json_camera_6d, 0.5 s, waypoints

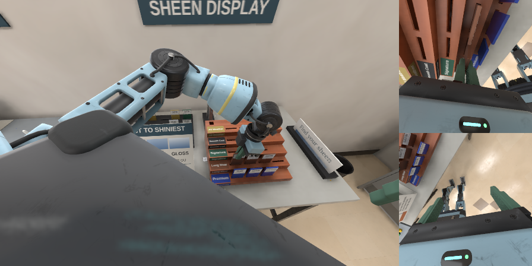R 362 135 208, 0 68 74, 84 40 -37, 110. L 159 91 545, -22 68 71, 8 73 -68, 5. Base. Head 33 47. Camera 589, 0 -68 -73
{"right": {"position": [0.362, 0.135, 0.208], "rotation": [0.544, -0.615, 0.570, 0.839, 0.402, -0.367], "gripper": 0.110}, "left": {"position": [0.159, 0.091, 0.545], "rotation": [0.973, 0.089, 0.212, 0.080, 0.732, -0.676], "gripper": 0.005}, "base": [0.000, 0.000, 0.000], "head": [0.584, 0.823]}

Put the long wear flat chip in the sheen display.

{"right": {"position": [0.362, 0.135, 0.208], "rotation": [0.544, -0.616, 0.570, 0.839, 0.402, -0.367], "gripper": 0.110}, "left": {"position": [0.159, 0.100, 0.555], "rotation": [0.975, 0.093, 0.203, 0.071, 0.731, -0.679], "gripper": 0.000}, "base": [0.000, 0.000, 0.000], "head": [0.584, 0.823]}
